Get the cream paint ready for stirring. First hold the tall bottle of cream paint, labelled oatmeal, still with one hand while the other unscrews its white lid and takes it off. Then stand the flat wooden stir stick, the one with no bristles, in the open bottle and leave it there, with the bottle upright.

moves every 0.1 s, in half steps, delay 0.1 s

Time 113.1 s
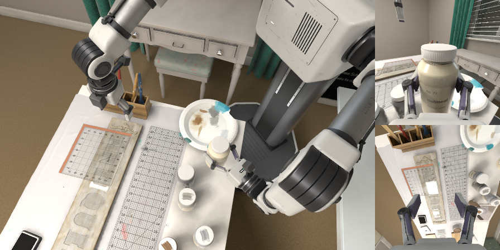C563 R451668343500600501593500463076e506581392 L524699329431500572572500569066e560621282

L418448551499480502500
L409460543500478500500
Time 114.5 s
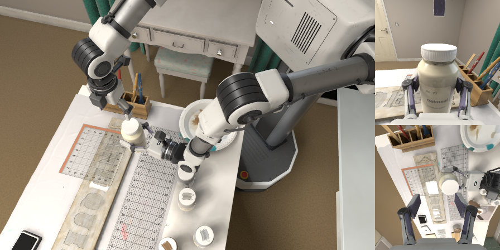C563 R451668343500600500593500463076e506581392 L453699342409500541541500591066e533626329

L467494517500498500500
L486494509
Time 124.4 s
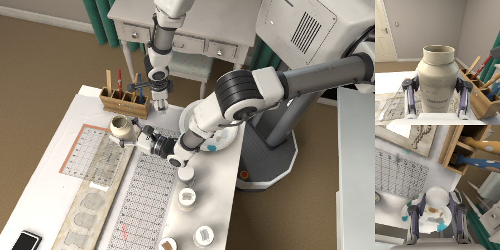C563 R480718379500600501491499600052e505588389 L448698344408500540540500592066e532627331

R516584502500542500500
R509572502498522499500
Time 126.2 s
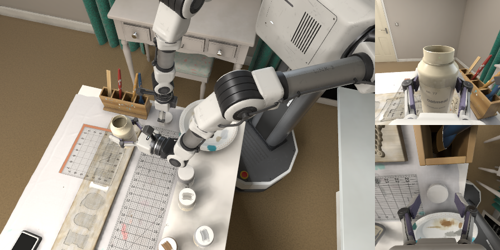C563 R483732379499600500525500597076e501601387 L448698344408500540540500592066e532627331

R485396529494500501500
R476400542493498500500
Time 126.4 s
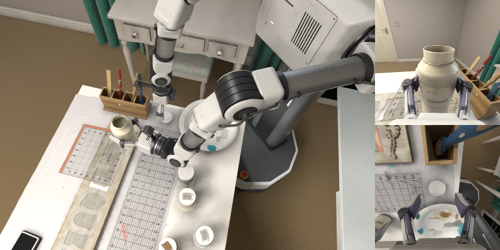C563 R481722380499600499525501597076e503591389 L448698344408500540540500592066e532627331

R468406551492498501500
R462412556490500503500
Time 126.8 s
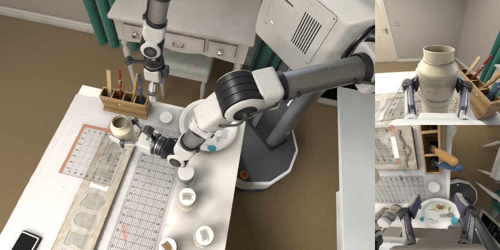C563 R473700390498600491524509597076e498570409 L448698344408500540540500592066e532627331

R444428553489498504500
R434440550490498507500
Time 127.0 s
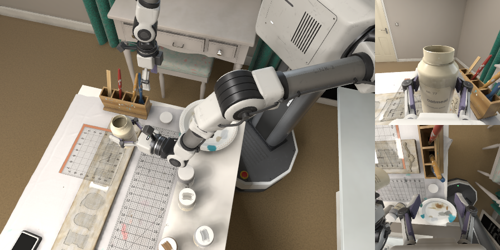C563 R469694395498599488524512596076e496566415 L448698344408500540540500592066e532627331

R419452546490500507500
R407474539490500507500
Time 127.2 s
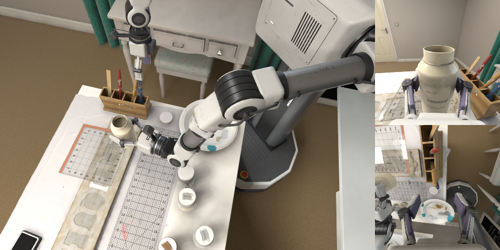C563 R461687401496598483523518596076e491562434 L448698344408500540540500592066e532627331

R398492531488500509500
R399512523490500510500
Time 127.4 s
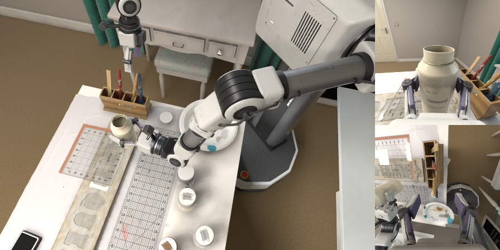C563 R451685404494597478522522595076e486565443 L448698345408500540540500592066e532627331

R405522518491502511500
R427524512494502508500
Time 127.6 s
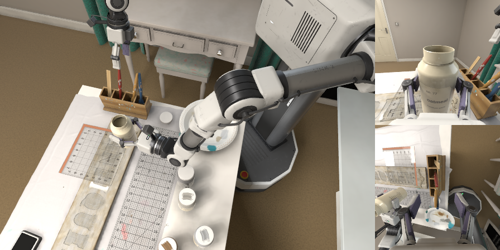C563 R441686406491596475522527594076e482570447 L448698345408500540540500592066e532627331

R450518509495500506500
R474510505
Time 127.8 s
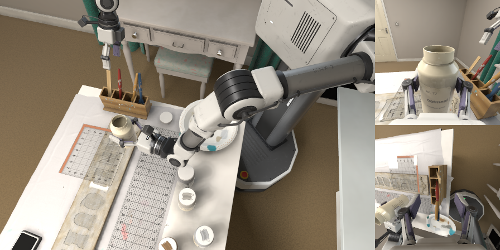C563 R435688407489596473522529593076e480572448 L448698344408500540540500592066e532627331

hold
R502498501500502503500
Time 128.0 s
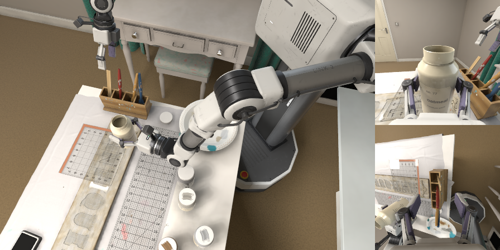C563 R431690408489595472521530593076e479574448 L448698344408500540540500592066e532627331

hold
hold
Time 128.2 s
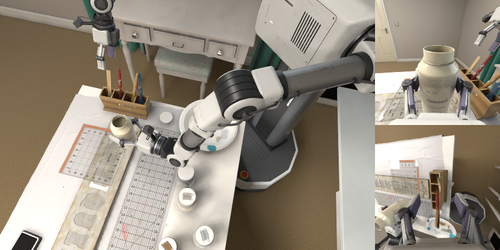C563 R431690408488595472521530593076e479574448 L448698344408500540540500592066e532627331

R501516496500500500460
R499536489
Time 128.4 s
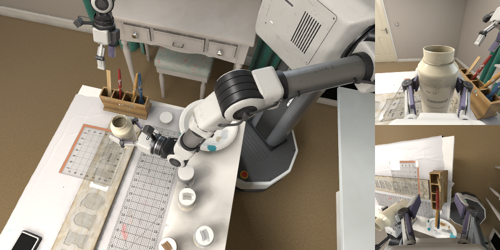C563 R431690408487595472521530593076e479574448 L448698344408500540540500592066e532627331

R497550485497500500500
R495554484
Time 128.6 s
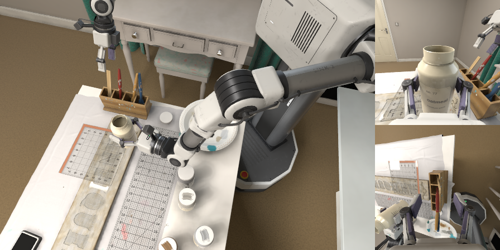C563 R430695407488595472521530593051e477579445 L448698344408500540540500592066e532627331

R495546486
R500534490
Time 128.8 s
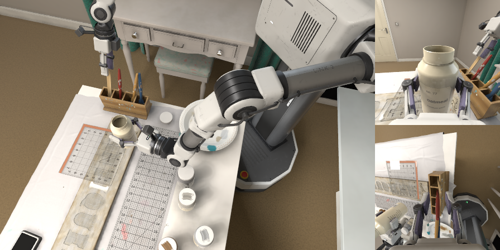C563 R430699405488595471521531593036e476582443 L448698344408500540540500592066e532627331

R502516494
hold
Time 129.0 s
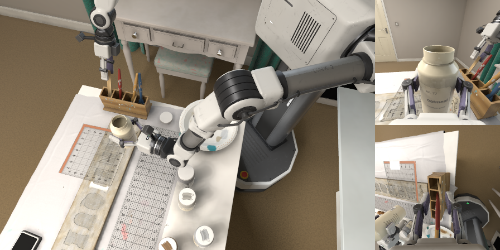C563 R429703404488595471521531593036e474585441 L448698344408500540540500592066e532627331

hold
hold
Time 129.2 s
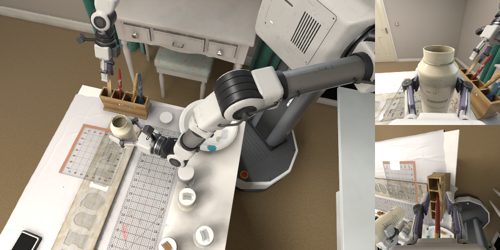C563 R429704404488595471521531593036e474586441 L448698344408500540540500592066e532627331

hold
hold
R504496498
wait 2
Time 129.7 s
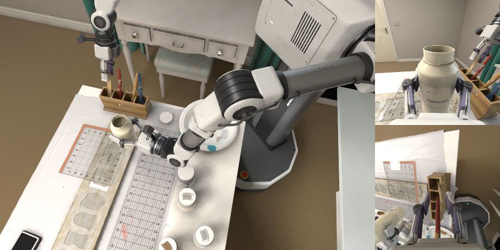C563 R429704404487595471521531593036e474586441 L448698344408500540540500592066e532627331

hold
R503498500500500500464
hold
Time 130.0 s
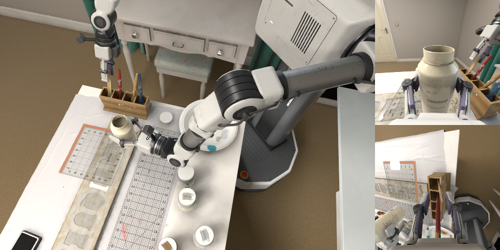C563 R429704404488595471521531593035e474586441 L448698344408500540540500592066e532627331

hold
hold
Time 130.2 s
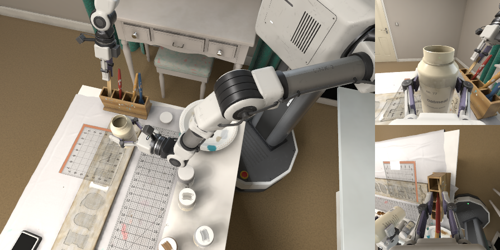C563 R429704404488595471521531593008e474586440 L448698344408500540540500592066e532627331

hold
hold
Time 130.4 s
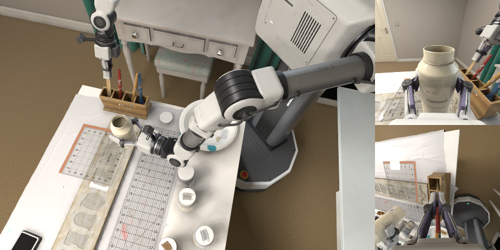C563 R429704404488595471521531593003e474586440 L448698344408500540540500592066e532627331

R506488502
R507472508
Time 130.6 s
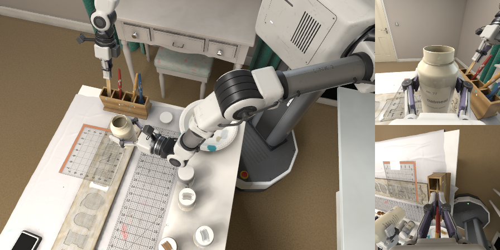C563 R429704404488595471521531593003e474586440 L448698344408500540540500592066e532627331

R511450516
R513426523
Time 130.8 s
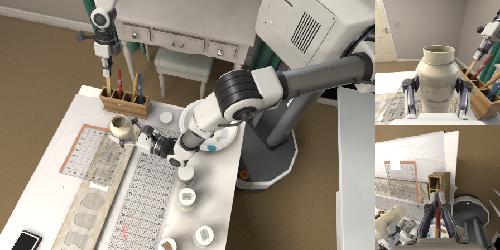C563 R430699405487595470521532592003e476582444 L448698344408500540540500592066e532627331

R516408525
R517398528
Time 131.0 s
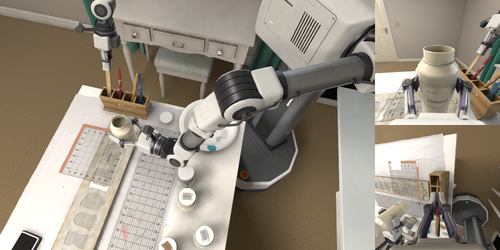C563 R430693407487595470521532592003e477578446 L448698344408500540540500592066e532627331

R518394516503500500500
R519396495505500496500
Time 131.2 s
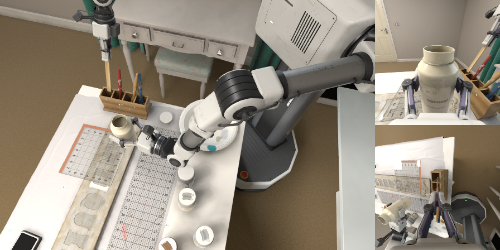C563 R432680410487595470521532592003e482568454 L448698345408500540540500592066e532627331

R522398469508500496500
R521406446508500496500
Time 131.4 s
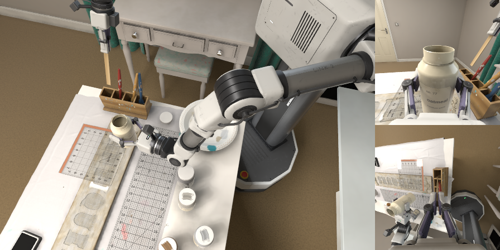C563 R434673409488595472522530593002e485564454 L448698345408500540540500592066e532627331

R521412433508498496500
R522418429508498496500
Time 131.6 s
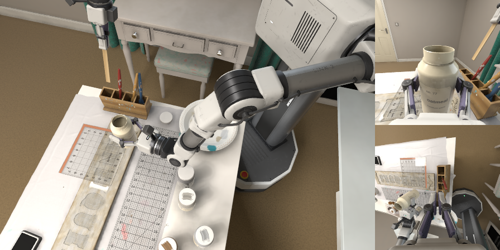C563 R435663403489596475522527594003e490558449 L448698344408500540540500592066e532627331

R523420427508500496500
R524424423508500496500
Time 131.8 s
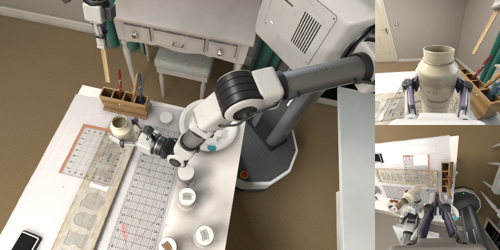C563 R437655396490597479522523595003e496554442 L448698344408500540540500592066e532627331

R525428418508500496500
R527436412509500494500
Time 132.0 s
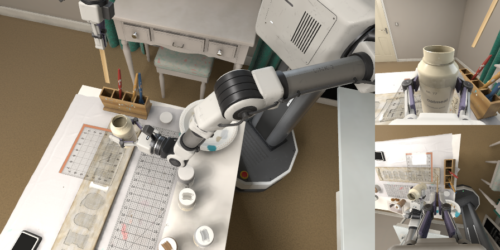C563 R439648388492598482522519596003e501552434 L448698345408500540540500592066e532627331

R529446406509500494500
R530458402509500494500
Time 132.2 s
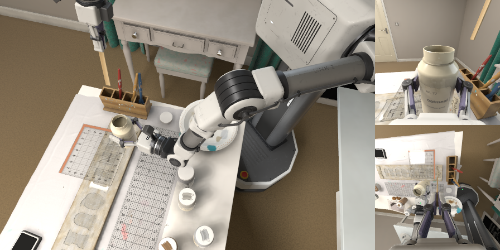C563 R442640377494599487523514596003e507552422 L448698344408500540540500592066e532627331

R531472398509500494500
R532488396510498493500
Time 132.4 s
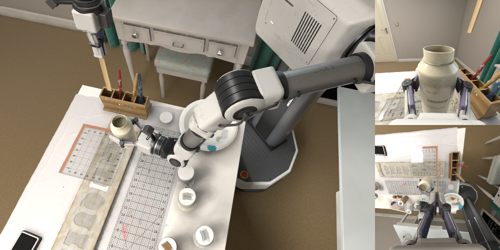C563 R445637367495599491523510597003e510555413 L448698344408500540540500592066e532627331

R531502398510498493500
R530510402509500494500
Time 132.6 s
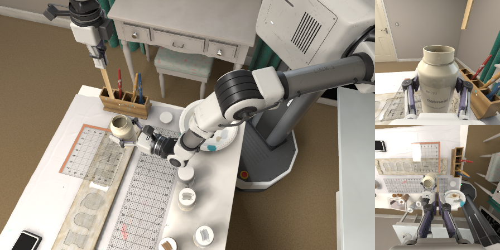C563 R447637359497600494523506597003e511557409 L448698344408500540540500592066e532627331

R526514417508500496500
R521512440505500496500
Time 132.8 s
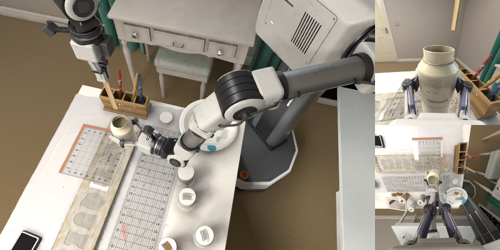C563 R450638347499600499523501597003e510567399 L448698344408500540540500592066e532627331

R514508465
hold
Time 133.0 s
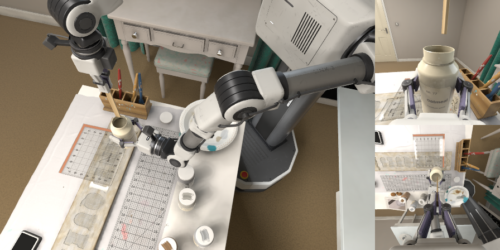C563 R451639343500600500523500597003e510571396 L448698344408500540540500592066e532627331

hold
hold
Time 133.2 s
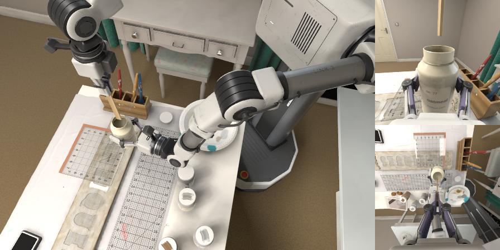C563 R452640343500600500523500597003e510571396 L448698344408500540540500592066e532627331

hold
hold
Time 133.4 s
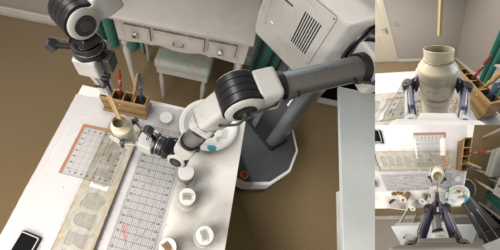C563 R452640343500600500523500597003e510571396 L448698344408500540540500592066e532627331

hold
hold
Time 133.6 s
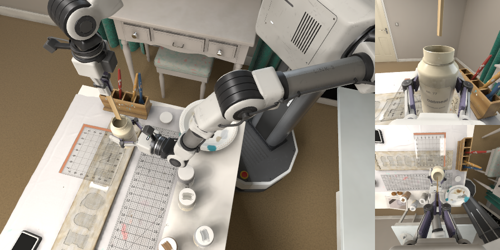C563 R451640343500600500523500597003e510571396 L448698344408500540540500592066e532627331

R505498504
hold
hold
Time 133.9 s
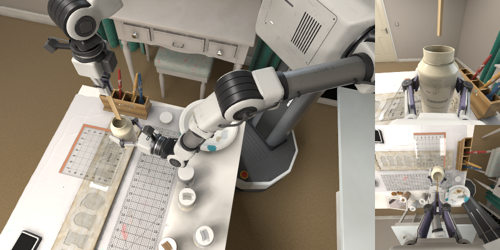C563 R452640343500600500523500597003e510571396 L448698344408500540540500592066e532627331

hold
R503516502502500501500
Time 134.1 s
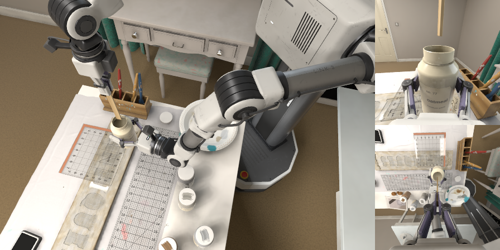C563 R452640343500600500523500597003e510571396 L448698344408500540540500592066e532627331

R503536502
R503558502
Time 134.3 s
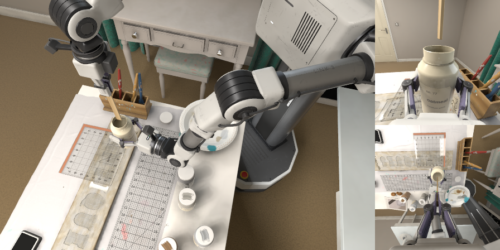C563 R452643343500600500523500597003e510572395 L448698344408500540540500592066e532627331

R503570502
R503584502
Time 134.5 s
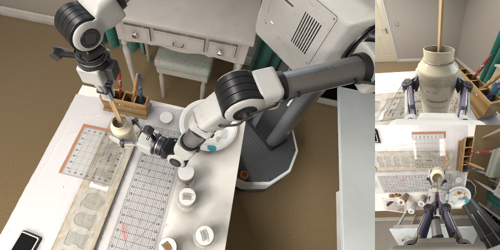C563 R451648343500600501523499597003e509573395 L448698344408500540540500592066e532627331

R504590501
R504592501
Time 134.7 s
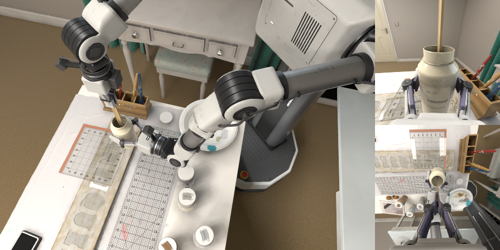C563 R451660343500600501523499597003e507578393 L448698344408500540540500592066e532627331

R503586502
R503570502
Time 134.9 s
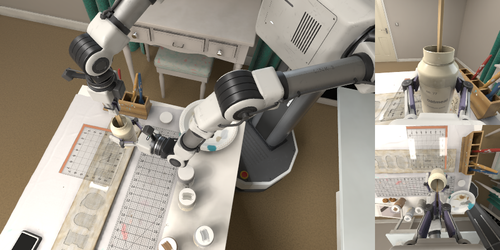C563 R451669343500600501523499597003e506582392 L448698344408500540540500592066e532627331

R505550504
R503524502
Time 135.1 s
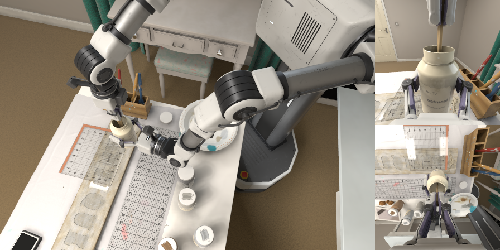C563 R451675343500600501523499597003e505584391 L448698344408500540540500592066e532627331

hold
hold
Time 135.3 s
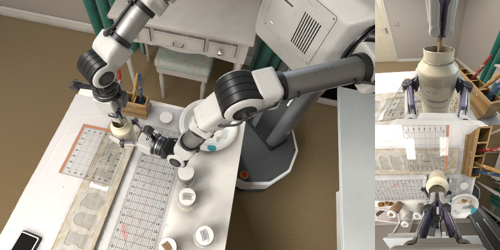C563 R451676343500600500523500597003e504585391 L448698344408500540540500592066e532627331

hold
hold
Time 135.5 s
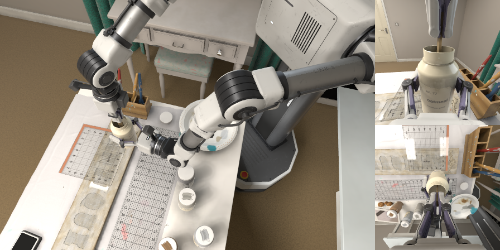C563 R451676343500600500523500597003e504585391 L448698344408500540540500592066e532627331

R504498501500500500540
hold
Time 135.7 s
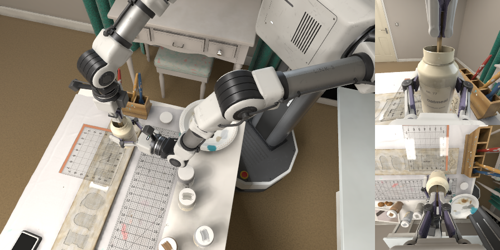C563 R451676343500600500523500597003e504585391 L448698344408500540540500592066e532627331

hold
hold
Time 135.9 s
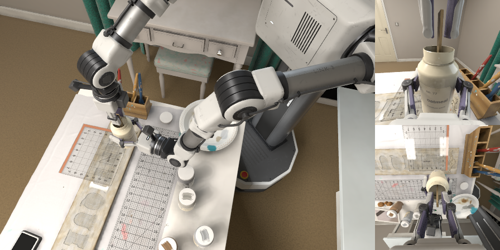C563 R452676343500600500523500597030e504585391 L448698344408500540540500592066e532627331

hold
hold
